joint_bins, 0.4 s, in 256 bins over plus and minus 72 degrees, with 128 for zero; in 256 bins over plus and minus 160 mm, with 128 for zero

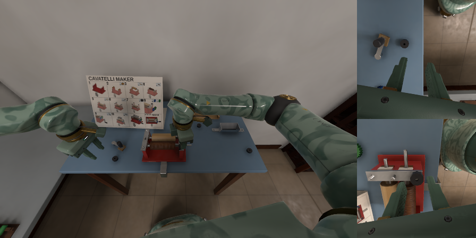R joints 77 28 -82 114 -147 118 132, 400 -80 153, 1 0 -100, -100 -4 -1, 36. L joints 110 55 -120 118 -115 83 -78, 417 257 158, 0 -1 -100, -90 43 0, 33. Torso joints 333. Base. Camera 145 -15 588, 66 -13 -74, -19 -98 0

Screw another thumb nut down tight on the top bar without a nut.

141 137 123 134 143 122 82 83 117 126 134 121 124 127 196 88 127 128 128 128
